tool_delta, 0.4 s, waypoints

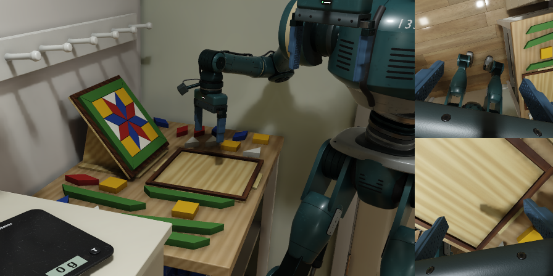R 23 458 1293, 0 100 -3, -52 2 85, 110. L 204 153 779, 0 100 0, -74 0 67, 110. Base. Camera 567, 1 35 94, 100 -4 0

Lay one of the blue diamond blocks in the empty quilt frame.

R491505501498500503500 L500500500 B500500500
